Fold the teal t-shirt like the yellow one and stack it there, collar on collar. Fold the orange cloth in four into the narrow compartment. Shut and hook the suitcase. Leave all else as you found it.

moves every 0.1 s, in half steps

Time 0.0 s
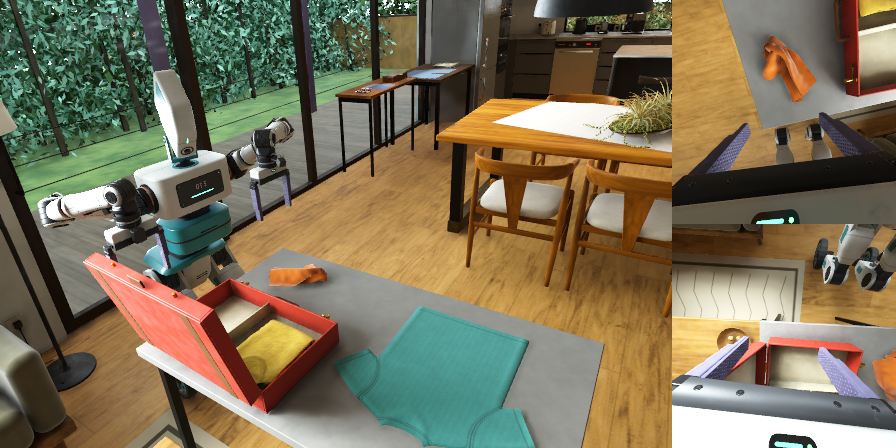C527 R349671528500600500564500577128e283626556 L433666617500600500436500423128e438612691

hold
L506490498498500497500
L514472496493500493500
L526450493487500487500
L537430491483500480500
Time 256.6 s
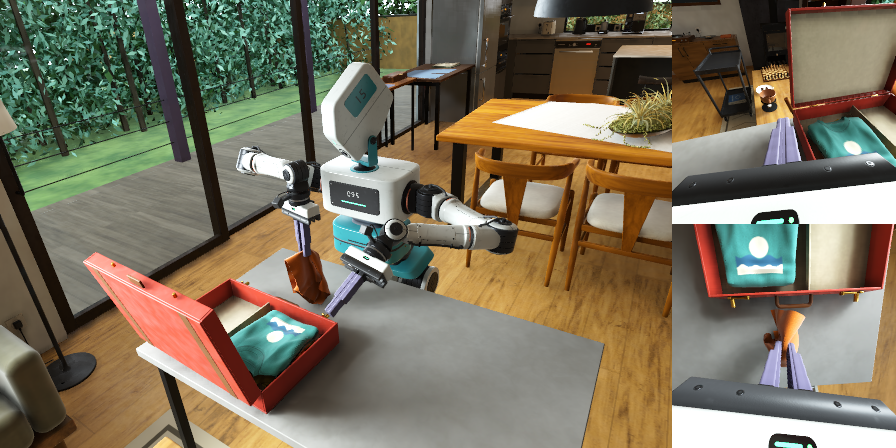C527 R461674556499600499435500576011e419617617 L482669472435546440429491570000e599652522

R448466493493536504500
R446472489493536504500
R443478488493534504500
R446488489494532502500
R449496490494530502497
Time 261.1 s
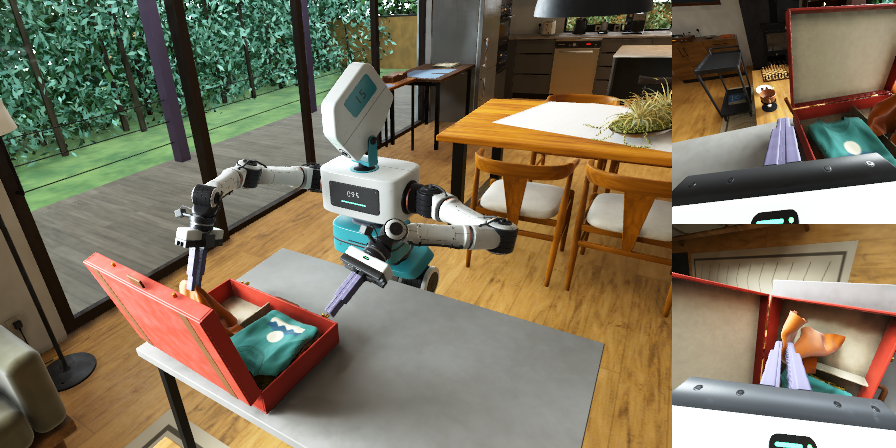C527 R384678520477591467554541574009e414628615 L482669472435546440429491570000e599652522

R502490499500502500500 L503500505503500501540
R503478501 L508502509504500500500
R507464503498500501500 L515502512508498497500
R509458506 L518502517511498495500
R510452508497500502500 L521502522513498494500
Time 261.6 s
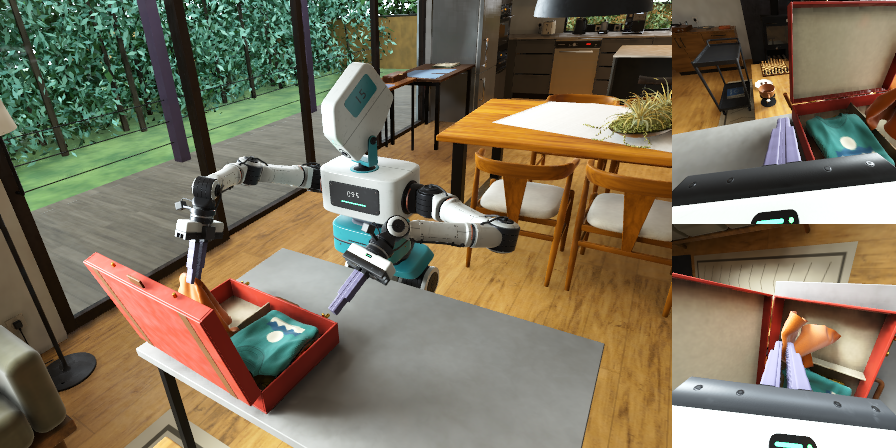C527 R385671520476591466554541573009e416625615 L484670475436551442428488569000e601651523

R513448509 L523504526515498493500
R515448512498500501500 L523504526515498493500
R517450513 L522504524516498495500
R518454514 L520506525516498495500
R518454514 L521506527513496494500
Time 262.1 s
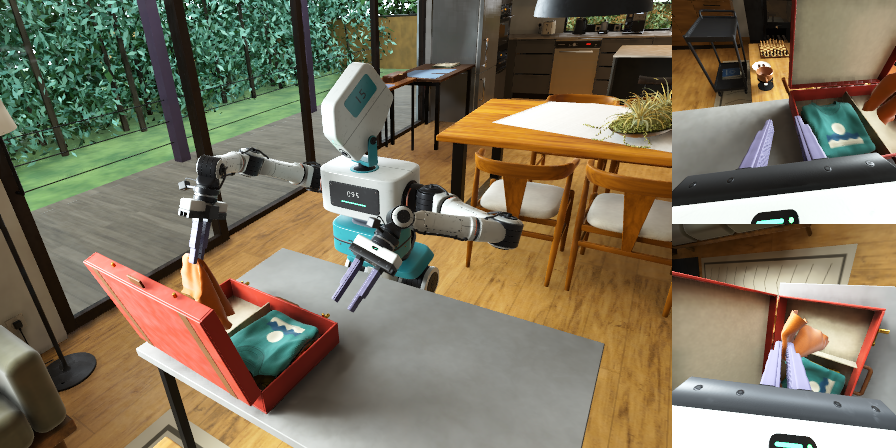C527 R389657523476590464554543572009e417618619 L490671482440562449426482565040e603650524

R521456518501498502500 L521506527513496494500
R524454520501496502500 L520506525516496495500
R528454522504492502500 L520506525516496495500
R530456526506490501500 L520506525515498493500
R533460526506488501500 L519506526515498493500
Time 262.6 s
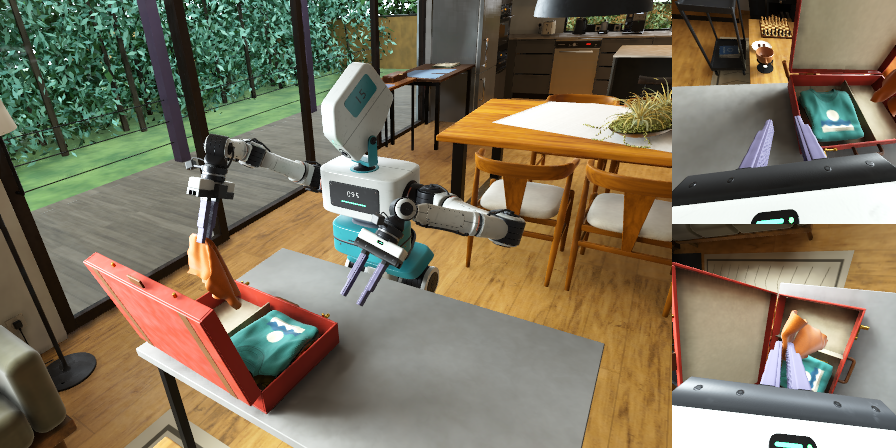C527 R397644529476591465549542576009e419612622 L496673489445571456423477560040e605648525

R534466528505488504500 L519506526516496495500
R537474529507486503500e503476524 L520506528516496495500
R539482528507486503500 L520508528515496493500
R536492527508484502500 L519508526515496493500
R539496528508482502500 L519508526515494493500
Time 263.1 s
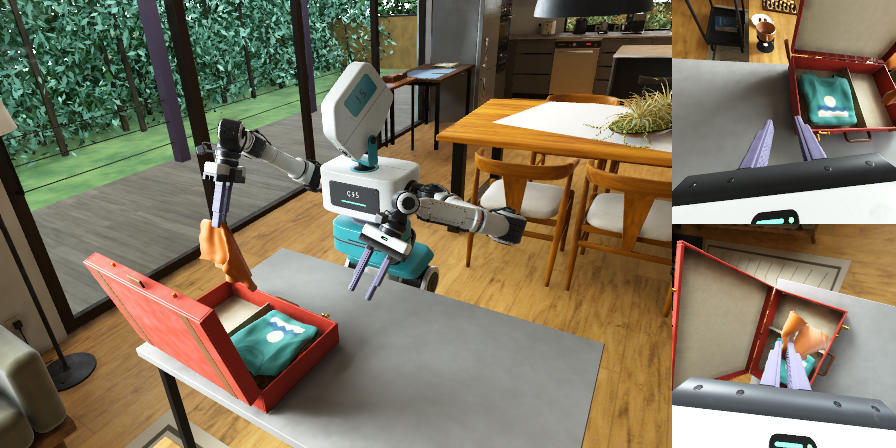C527 R406638537478592467537539584009e419606628 L501675497450580465420473553040e605647526

R541498528511482503500 L519506526514494496500
R544496529511480503500 L517508527514496496500
R548498527513476501500 L517510527516496495500
R546498528513476501500 L515510528516496495500
R549498528514474500500 L517510527517496497500
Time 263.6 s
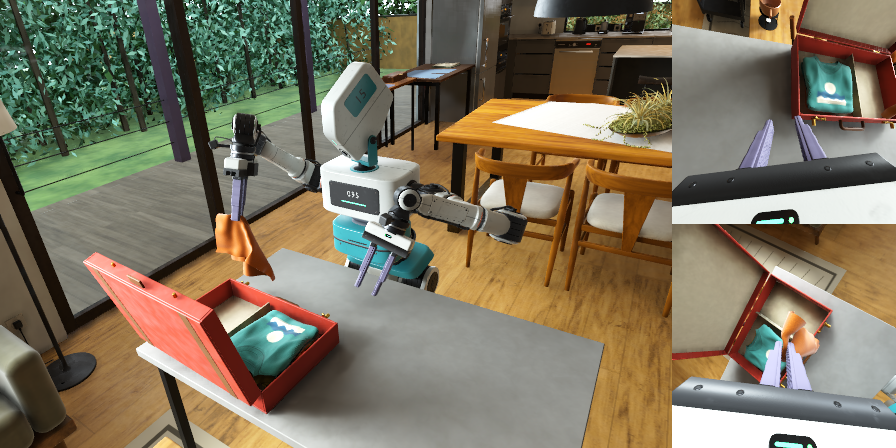C527 R419637545481594473518531594009e419604631 L506677504455586475416470545040e606647526

R550498530514472500500 L515508528517496497500e508494505
R550500527514472500500 L515510528517496497500
R549500528514472500500 L515512531517496497500
R550500527513470499500 L515512531517496497500
R549500528512470500500 L514510529517494497500
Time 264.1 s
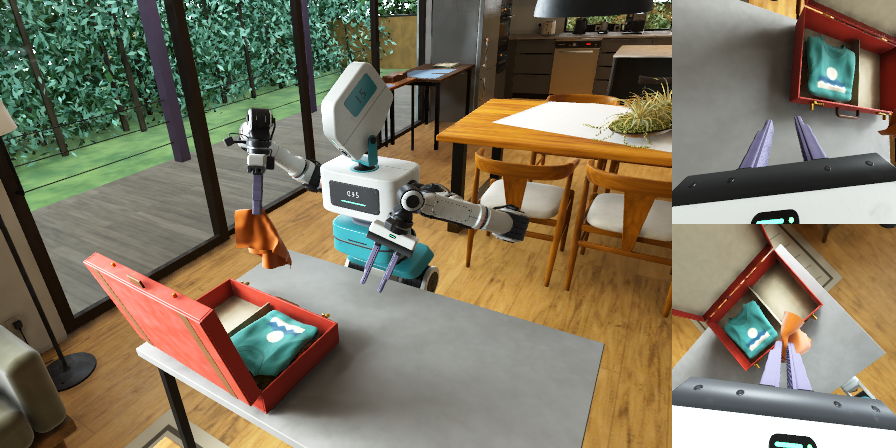C527 R432637553487597481491518598010e420602632 L510680513458590487414465536040e608647527

R549498528512472500500e513486506 L514510529517494497500
R548498527511472498504e518480510 L514512529517496497500
R549500526511472498500e513486506 L512512530518496495500
R548504527511472498500e507494500 L512510530518494495500
R546508525511470498500e507492500 L511510529517494497500
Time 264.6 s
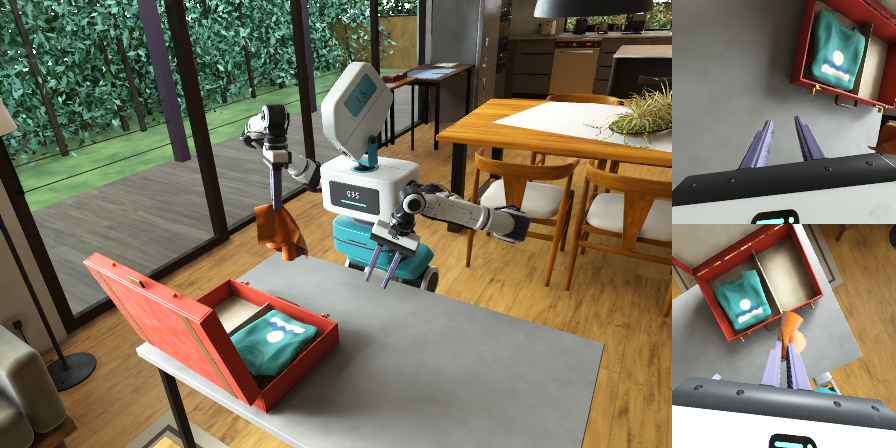C527 R446637561491599488464508593010e423599633 L514683521462592500411463525040e609648528

R549508526512466497500e511490503 L512512530517494497500
R549510526511466495500e509494499 L512512530516492495500
R549514526511468495500 L511510529516492495500
R548518527510468496500 L509508530516492495500
R546520525508468495500 L509510530518492495500
